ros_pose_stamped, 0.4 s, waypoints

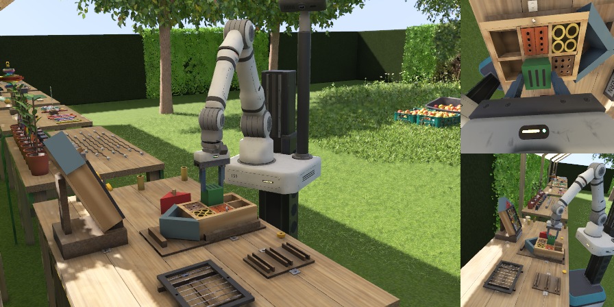R 499 80 136, 1 -3 -100, 90 -44 2, 56. Base. Camera 1599 877 594, -81 -53 -25, -54 84 -2
pose: {position: {x: 0.4986, y: 0.0798, z: 0.1357}, orientation: {x: 0.849, y: 0.528, z: -0.004, w: 0.014}}
gripper: {position: 0.0556}
base: {forward: 0.0000, left: 0.0000, turn_left: 0.000}

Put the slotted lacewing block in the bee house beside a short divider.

pose: {position: {x: 0.4993, y: 0.0759, z: 0.1305}, orientation: {x: 0.848, y: 0.529, z: -0.003, w: -0.004}}
gripper: {position: 0.0457}
base: {forward: -0.0002, left: 0.0000, turn_left: -0.001}
